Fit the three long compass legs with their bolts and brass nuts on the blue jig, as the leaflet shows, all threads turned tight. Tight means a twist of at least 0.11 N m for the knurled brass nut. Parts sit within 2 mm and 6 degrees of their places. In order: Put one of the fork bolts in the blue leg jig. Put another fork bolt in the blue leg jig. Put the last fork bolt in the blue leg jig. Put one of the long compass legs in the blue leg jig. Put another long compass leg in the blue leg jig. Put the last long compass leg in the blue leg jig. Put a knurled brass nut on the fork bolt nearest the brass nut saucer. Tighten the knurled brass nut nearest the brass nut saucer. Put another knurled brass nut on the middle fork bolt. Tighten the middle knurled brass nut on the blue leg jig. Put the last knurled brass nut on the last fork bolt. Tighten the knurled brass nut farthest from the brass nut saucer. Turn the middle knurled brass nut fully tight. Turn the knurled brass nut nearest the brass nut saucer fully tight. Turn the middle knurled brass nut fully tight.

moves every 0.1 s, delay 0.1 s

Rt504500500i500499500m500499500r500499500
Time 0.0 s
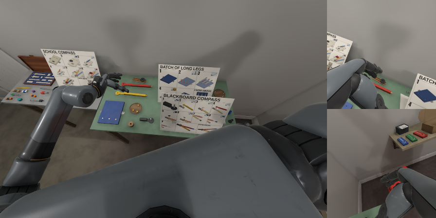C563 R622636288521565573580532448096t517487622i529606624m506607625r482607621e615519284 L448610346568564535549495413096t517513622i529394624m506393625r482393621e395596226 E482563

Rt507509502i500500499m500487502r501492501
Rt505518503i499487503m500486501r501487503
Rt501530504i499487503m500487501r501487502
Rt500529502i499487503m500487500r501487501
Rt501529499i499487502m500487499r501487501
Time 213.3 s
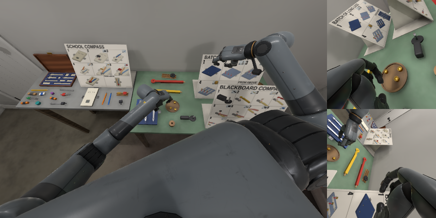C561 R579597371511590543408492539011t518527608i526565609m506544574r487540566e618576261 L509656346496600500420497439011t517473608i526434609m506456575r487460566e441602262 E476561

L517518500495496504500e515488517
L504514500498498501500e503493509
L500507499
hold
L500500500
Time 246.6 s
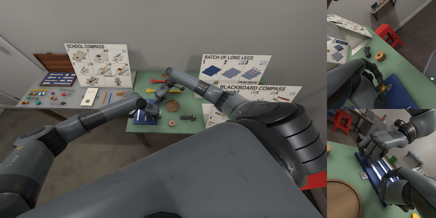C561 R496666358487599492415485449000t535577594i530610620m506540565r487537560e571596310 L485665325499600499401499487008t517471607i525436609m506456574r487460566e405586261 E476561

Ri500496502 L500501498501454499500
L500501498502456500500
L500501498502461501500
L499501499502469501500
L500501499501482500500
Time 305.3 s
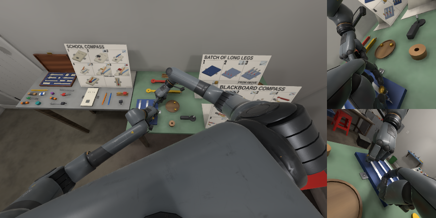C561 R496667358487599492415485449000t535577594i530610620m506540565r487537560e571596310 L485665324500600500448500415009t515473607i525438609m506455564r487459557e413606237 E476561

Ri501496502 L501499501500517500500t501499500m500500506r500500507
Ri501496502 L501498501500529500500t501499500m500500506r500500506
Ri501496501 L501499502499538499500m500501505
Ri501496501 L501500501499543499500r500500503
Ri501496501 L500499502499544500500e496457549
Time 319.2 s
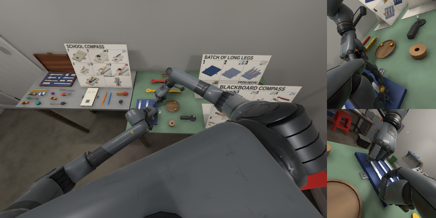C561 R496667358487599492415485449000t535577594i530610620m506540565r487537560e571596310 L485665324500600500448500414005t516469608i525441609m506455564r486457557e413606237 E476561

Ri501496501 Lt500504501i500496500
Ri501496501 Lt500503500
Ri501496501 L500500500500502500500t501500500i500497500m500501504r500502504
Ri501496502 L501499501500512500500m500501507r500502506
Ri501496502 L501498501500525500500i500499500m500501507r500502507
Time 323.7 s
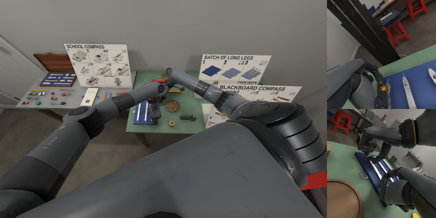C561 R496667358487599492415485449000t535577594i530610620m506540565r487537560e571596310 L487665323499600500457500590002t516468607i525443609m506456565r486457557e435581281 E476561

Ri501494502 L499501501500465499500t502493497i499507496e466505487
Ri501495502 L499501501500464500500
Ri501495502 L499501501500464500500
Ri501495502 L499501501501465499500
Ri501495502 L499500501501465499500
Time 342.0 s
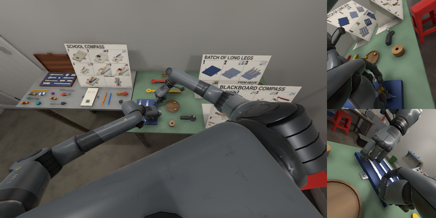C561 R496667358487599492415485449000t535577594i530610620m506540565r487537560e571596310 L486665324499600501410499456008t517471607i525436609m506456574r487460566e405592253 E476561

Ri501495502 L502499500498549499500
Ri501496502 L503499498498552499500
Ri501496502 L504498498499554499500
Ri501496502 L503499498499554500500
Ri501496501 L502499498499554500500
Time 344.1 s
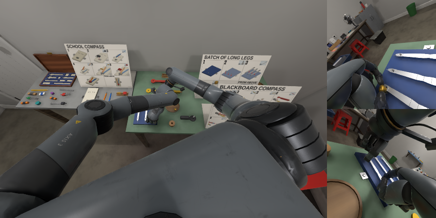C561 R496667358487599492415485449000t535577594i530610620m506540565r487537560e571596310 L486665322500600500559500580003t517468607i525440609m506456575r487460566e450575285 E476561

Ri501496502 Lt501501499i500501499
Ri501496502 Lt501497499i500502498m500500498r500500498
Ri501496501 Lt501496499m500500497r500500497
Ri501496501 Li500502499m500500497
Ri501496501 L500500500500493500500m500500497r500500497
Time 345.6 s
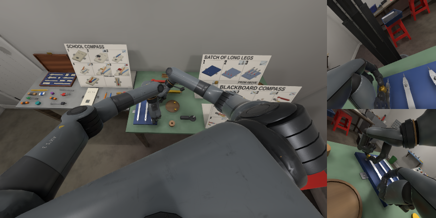C561 R496667358487599492415485449000t535577594i530610620m506540565r487537560e571596310 L487665323499600500454500589002t517468607i525442609m506456568r487459560e432580280 E476561

Ri501495502 L499501501500463500500t501495498i500505497m500500497r500499498
Ri501496502 L499500501501463500500t501494498m500500497r500499498
Ri501496502 L499500501501463499500e464505480
Ri501495502 L499500501500463499500m500499499
Ri501495502 L499501501500463500500i499506497
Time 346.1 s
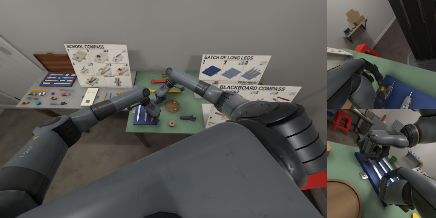C561 R496667358487599492415485449000t535577594i530610621m506540565r487537560e571596310 L487665324499600500410500545002t517468607i525442609m506456564r486457557e418583273 E476561

Ri501496501 L498501501501463500500
Ri501496501 L498501501501463500500
Ri501496501 L498501500501464500500
Ri501496501 L499501500501464500500
Ri501496502 L499501499501463500500
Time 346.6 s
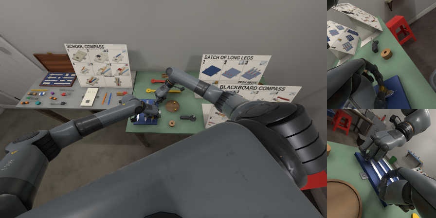C561 R496667358487599492415485449000t535577594i530610621m506540565r487537560e571596310 L486665324500600499404499470002t516467607i525442609m506455563r486457557e404587258 E476561

Ri501496502 L499501499501464500500
Ri501496502 L499501500501469500500
Ri501496501 L499501500501475501500
Ri501496501 L499501500501485501500
Ri501496501 L500500500
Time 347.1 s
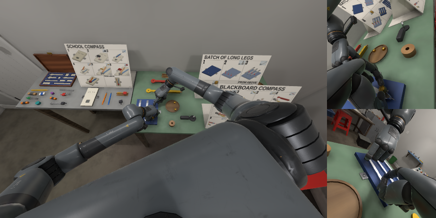C561 R496667358487599492415485449000t535577594i529610621m506540565r487537560e571596310 L485665324501600499435500424002t516467607i525442609m506455563r486457557e408601242 E476561

Ri501496501 L501499500
Ri501496501 L500498500
Ri501496502 L500498500
Ri501496502
Ri501496502
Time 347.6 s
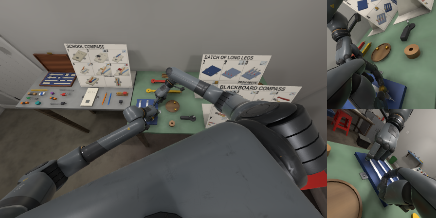C561 R496667358487599492415485449000t535577594i530610621m506540565r487537560e571596310 L485664324500600500437500423002t516467607i525442609m506455563r486457557e408601242 E476561

Ri501496501
Ri501496501
R501497500i501496501 L500495501
R501491500i501496502 L500488501
R500485500i501497501 L497482501501501500500
R500483499500501499500i501502499 L492480502501502500500
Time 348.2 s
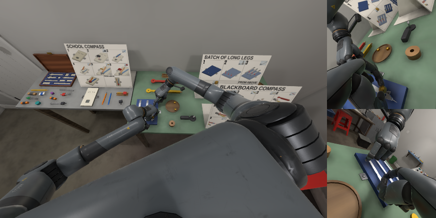C561 R496665357487599492415485449000t535577594i529607622m506540565r487537560e572595310 L485662324500600500436500423002t516467607i525442609m506455563r486457557e407600242 E476561

R498483497500503499500i501503499 L479482506503504500500
R496485496500506499500 L466485511506507501500
R494490494500510499500 L457487515507509501500
R493496490500514498500i500501500 L454487518507510501500
R492498488500517498500 L456489524506511501500
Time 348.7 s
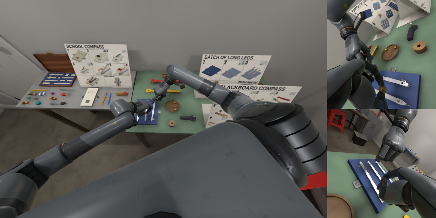C561 R494657355489599494409487460000t535577594i529610621m506540565r487537560e579595306 L469652330499600509428506431002t516467607i525442609m506455563r486457557e394587242 E476561

R491498487499518499500 L459490530504510501500
R490498487499518499500 L464492537502510501500
R490498487500519498500 L469494542500509501500
R490498487500519498500 L476496542499508501500
R490498486500519499500 L481497537499507501500
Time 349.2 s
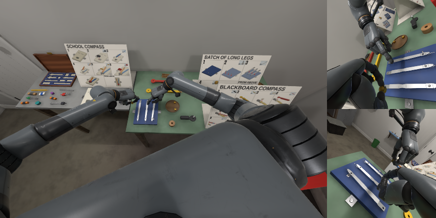C561 R490656349491599496401490490000t535577594i530610621m506540565r487537560e584598299 L451648347500599515417508445002t516467607i525442609m506455563r486457557e391573253 E476561

R490498486501519499500 L487497528500506501500
R490498486501519499500 L491498519500504501500
R491498487500517499500 L495499510
R492498488500516499500 L498500503500501500500
R493499491501512499500 L500500500
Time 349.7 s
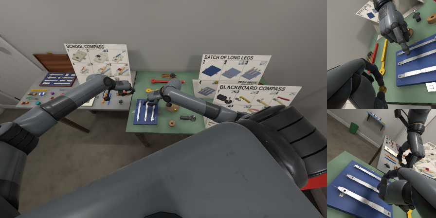C561 R484655342492600499403493524000t535577594i530610621m506540565r487537560e585604288 L444647360500599514412506452002t516467607i525442609m506455563r486457557e398572264 E476561

R496500494501508499500
R498500497500505500500
hold
hold
R500500500
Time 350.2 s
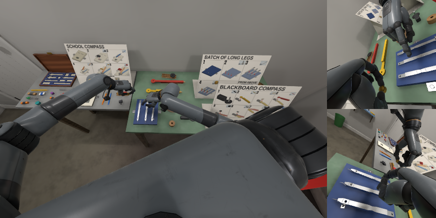C561 R482654340493600500408493537000t535577594i530610621m506540565r487537560e582608282 L444647360500599514412506453002t516467607i525442609m506455563r486457557e398572264 E476561

Rt500496505i500499500
Rt498478519i500498501m500501502r500500501
Rt492446531i500497502m500501505r500501503
Rt487429524i500496503m500503508r500502505
Rt485434508m500502506r500502506
Rt488458497m500502505r500502504
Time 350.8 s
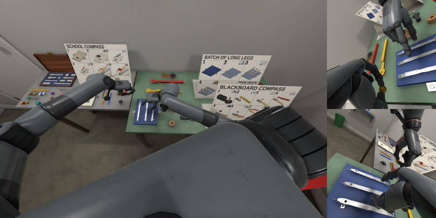C561 R482654340493600500407493537028t529530625i529608623m506541570r487538563e582608282 L444647360500599514412506453002t516467607i525442609m506455563r486457557e398572264 E476561

Rt493479495
Rm500501502
Rt499497499
hold
hold
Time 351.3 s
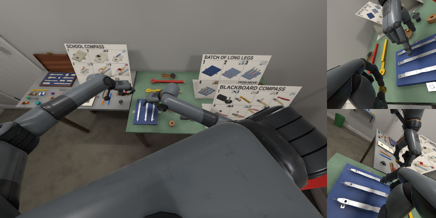C561 R482654340493600500407493537070t517487622i529603624m506544575r487540566e582608282 L444647360500599514412506453002t516467607i525442609m506455563r486457557e398572264 E476561

Rt500502501i500499501 Lt503494498r500500499
R500501500t500507502i499493501
R500502500t500511502i499488501
Rt500511501i499488498
R500502500t500511498i499490494
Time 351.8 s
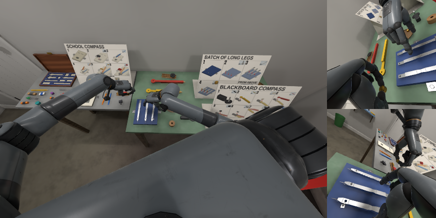C561 R482655340493600500407493537060t517493624i528596625m506544575r487540566e582608282 L444647360500599514412506453002t518468607i525442609m506455563r486457556e398572264 E476561

R500503500t500510493i499490488
R500503499t500512487i499489486
R500503499t500512486i499490490
R500503500t500511490i499490495
R500504500t500510496i499490499
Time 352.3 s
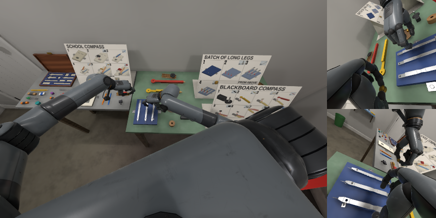C561 R482656340493600500407493537028t517515610i527575609m506544575r487540566e582608282 L444647360500599514412506453002t518468607i525442609m506455563r486457556e398572264 E476561

R500504500500500499500t500508499i499495500
R500504500t500503500i500496500
R500503500t500501500
R500503500t500501500
R500503500t500503500
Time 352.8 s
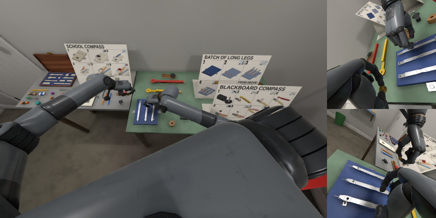C561 R482658340494600500407494537016t517523608i526567609m506544575r487540566e582608281 L444647360500599514412506453002t518468607i525442609m506455563r486457556e398572264 E476561

R500503500t500501499i500498499
R500503500t501504498i500495498m500500498r500500498
R500504500t500500499i500499500m500500499r500500501
R500504500t500503500i500498500m500500499r500500499
R500503500t499500501i500503501m500500501r500500501
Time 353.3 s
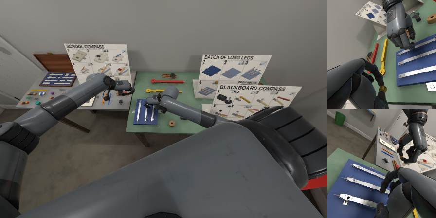C561 R482660340494600500407494537011t518526606i525563608m506544574r487540566e581608281 L444647360500599514412506453002t518468607i525442609m506455563r486457556e398572264 E476561

R500502500t500500501
hold
R500501500
R500501500
Lt500494498
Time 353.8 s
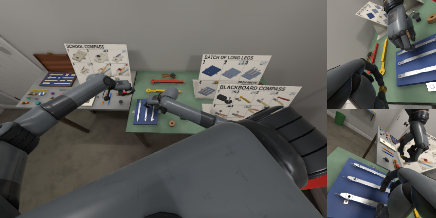C561 R482661340494600500407494537012t517526608i526566608m506544575r487540567e581609281 L444647360500599514412506453002t518468607i525442609m506455563r486457556e398572264 E476561

hold
hold
R501504499t500501499i500499500
R502509499500499500500t500504499i500497499m500500499r500500499
R502511500t500501500i500499500m500500501r500500501
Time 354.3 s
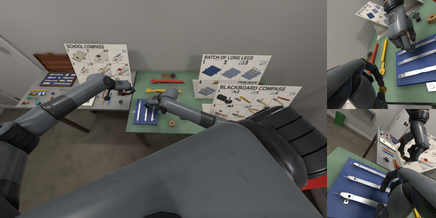C561 R483663339494600500407494537011t518527607i526565608m506544575r487540567e581609281 L444647360500599514412506453002t516467607i525442609m506455563r486457556e398572264 E476561

R501510500t500504499i500497499m500500499r500500499
R500509500t500499500i500500501m500500501r500500501
R500508500i500501501
R500506500t500498501
R500504499
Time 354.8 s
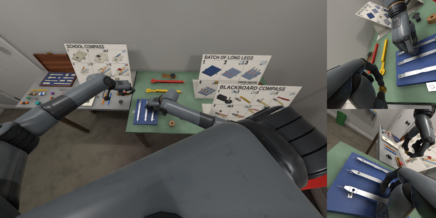C561 R483668340494600500407494536009t517528607i526564609m506544575r487540567e580609281 L444647360500599514412506453002t516467607i525442609m506455563r486457556e398572264 E476561

R500502500
R500501500
R500501500
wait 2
Rt500505500i500495500
hold
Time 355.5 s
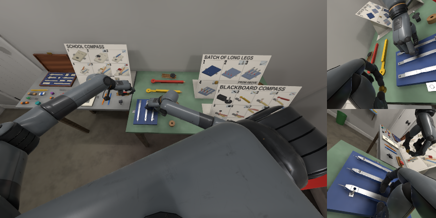C561 R483669340494600500407494536009t518529607i525564609m506544575r487540567e580609281 L444647360500599514412506453002t516467607i525442609m506455563r486457556e398572264 E476561

Ri500495500
Ri500495500
Ri500495500
Rt500502500i500495500
Rt500499500i500498499m500500499r500500499
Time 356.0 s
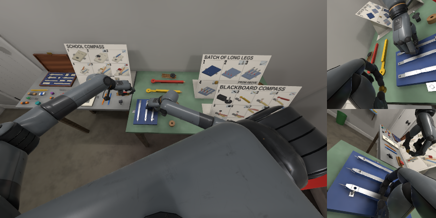C561 R483669340494600500407494536001t518532607i525556610m506544575r487540567e580609281 L444647360500599514412506453002t516467607i525442609m506455563r486457556e398572264 E476561

Rt501503498i500496497m500500497r500500497
Rt501507497i500493495
Rt501508497m500500497r500500497
R500499500t501509497i499492496m500500497r500500497
R500498500m500500497r500500497
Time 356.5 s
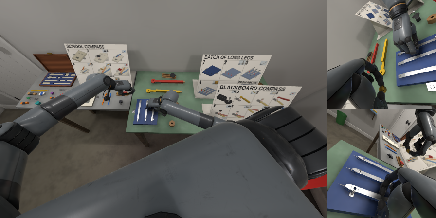C561 R483669339494600500407494536000t517533607i525556609m506544571r487540563e580609281 L444647360500599514412506453002t516467607i525442609m506455563r486457556e398572264 E476561

R500497500i499491496m500500497r500500497
R500495500t501506498i499494497m500500497r500500497
R500493500t501504499i500496498m500500497
R500492500m500500497r500501498
R500492500m500500497r500501498
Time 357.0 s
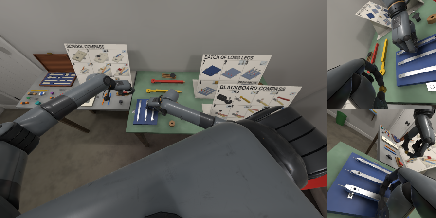C561 R483666340494600500407494537000t517533608i525555609m506544567r487540559e581609281 L444647360500599514412506453002t516467607i525442609m506455563r486457556e398572264 E476561

R500491500t501505498m500501498
R500492500t502506497i500495497m500501498r500501499
R500494500t502507497i500494496r500501499 Lt503494498
R500497499t502508497i500493496r500501499
Rt501508496i499492495r500501499
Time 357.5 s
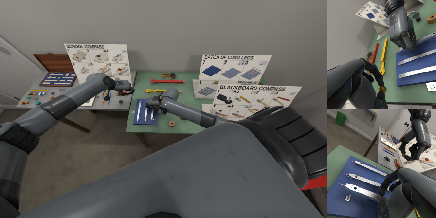C561 R483663340494600500407494536001t517533607i525555609m506545564r487542557e582608281 L444647360500599514412506453002t517467607i525442609m506455563r486457556e398572264 E476561

Rt502509496
Ri499491495
R500499500
R500500500501499500500
R502501500502498500500
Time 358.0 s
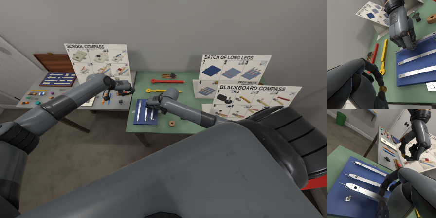C561 R483663339494600501407494536001t517533607i525555609m506545564r486543556e582608281 L444647360500599514412506453002t518468607i525442609m506455563r486457556e398572264 E476561

R503502499503497500500
R502502499503497500500
R501502499502498500500
hold
R501500500
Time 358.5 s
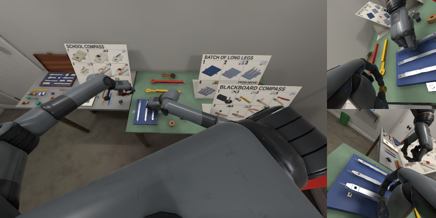C561 R484664339494600504406492532001t517533607i525555609m506545564r486543556e583608281 L444647360500599514412506453002t518468607i525442609m506455563r486457556e398572264 E476561

hold
hold
R500499500501498500500
hold
R500500500
R500501500500499500500
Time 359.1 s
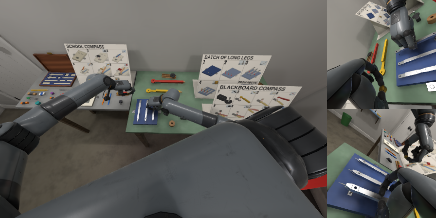C561 R484664339494600505405492530001t517533607i525555609m506545564r486543556e583607281 L444647360500599514412506453002t518468607i525442609m506455563r486457556e398572264 E476561

R500502500
R500503500 Lt500494497
R500504500
R500504500
R500503499
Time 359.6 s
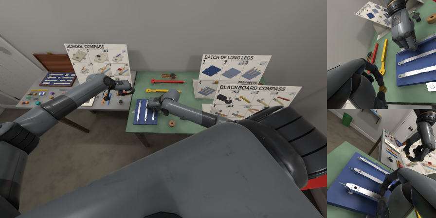C561 R484666340494600505405492529001t517533607i525555609m506545564r486543556e583607282 L444647360500599514412506453002t516467607i525442609m506455563r486457556e398572264 E476561

R500503499
R500503500
R500503500
R500503500
R501503500
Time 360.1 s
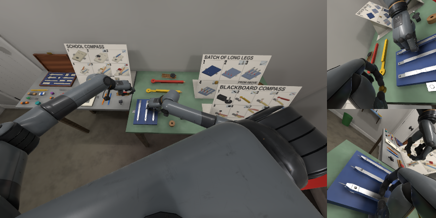C561 R484668339494600505405492529001t517533607i525555609m506545564r486543556e583608282 L444647360500599514412506453002t516467607i525442609m506455563r486457556e398572264 E476561

hold
R500500499
R500500499
hold
R500500500
hold
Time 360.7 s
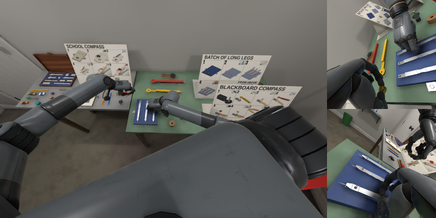C561 R484668339494600505405492529001t517533607i525555609m506545564r486543556e583608281 L444647360500599514412506453002t516467607i525442609m506455563r486457556e398572264 E476561

Rt502507497i500494496
Rt501502499i500498499
Rt500499500i500501500
Rt500498500i500501500
Rt500498500i500502500
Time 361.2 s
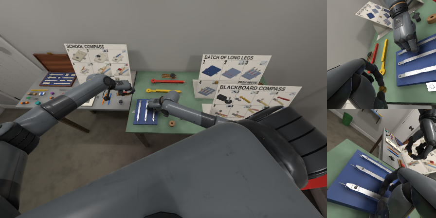C561 R484668339494600505405492529002t517532608i525556610m506545564r486543556e583608281 L444647360500599514412506453002t516467607i525442609m506455563r486457556e398572264 E476561

Rt500497500i500502500
Rt500495500i501507499m500500502r500499502
Rt500495501i501508500m500499505r500499505
Rt500498500m500498507r500497506
Ri500503500m500499507r500498506
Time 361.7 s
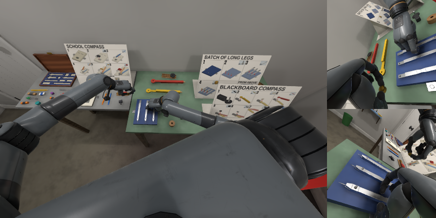C561 R484668339493600505405492529011t517527608i526564609m506544567r487542560e583608282 L444647360500599514412506453002t516467607i525442609m506455563r486457556e398572264 E476561

R500499500m500500506r500499505
R500495500r500500504
R500489500
R500486500m500500501 Lt503494498
R501486501500499500500
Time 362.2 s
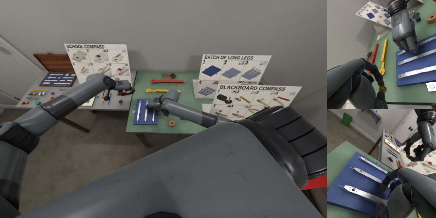C561 R484664339494600505405492529011t517527608i526566609m506544574r487540566e584607282 L444647360500599514412506453002t517467607i525442609m506455563r486457556e398572264 E476561

R503487505500495500500
R505490510499490500500 L501500499500499500500
R508494515498486500500 L504501491500497500500
R510496517498483501500 L509502480500494499500
R510496518498482501500 L515502468500491498500
